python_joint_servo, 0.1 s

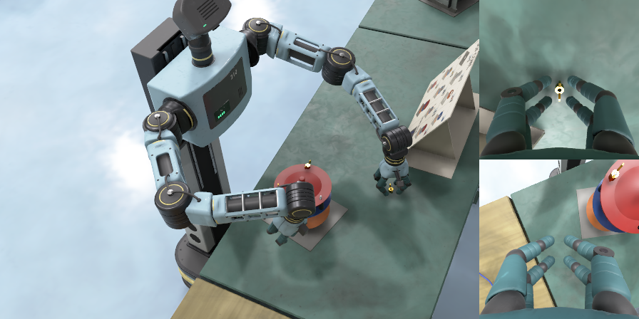R joints 92 48 -85 81 -74 109 141, 473 -260 1011, -33 8 -94, 25 97 0, 13, tips 18 -14 131, 19 15 131, -19 15 131, -19 -15 131. L joints 76 18 -91 50 -97 77 -109, 597 154 821, 0 0 -100, -79 -61 0, 22, tips 19 20 131, 19 -19 131, -19 -19 131, -19 19 131. Torso joints 692. Base. Camera 1009 -953 2292, -46 49 -74, 81 57 -13
right.servo_j([1.600, 0.839, -1.488, 1.422, -1.298, 1.903, 2.470])
right.gripper.move(0.013)
right.move_thumb(0.018, -0.014, 0.131)
right.move_index(0.019, 0.015, 0.131)
right.move_middle(-0.019, 0.015, 0.131)
right.move_ring(-0.019, -0.015, 0.131)
left.servo_j([1.323, 0.306, -1.585, 0.868, -1.698, 1.349, -1.910])
left.gripper.move(0.022)
left.move_thumb(0.019, 0.020, 0.131)
left.move_index(0.019, -0.019, 0.131)
left.move_middle(-0.019, -0.019, 0.131)
left.move_ring(-0.019, 0.019, 0.131)
torso.move(0.692)
base.move(0.000, 0.000, 0.000)

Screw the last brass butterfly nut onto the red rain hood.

left.gripper.move(0.012)
left.move_thumb(0.019, 0.015, 0.131)
left.move_index(0.019, -0.014, 0.131)
left.move_middle(-0.019, -0.014, 0.131)
left.move_ring(-0.019, 0.014, 0.131)
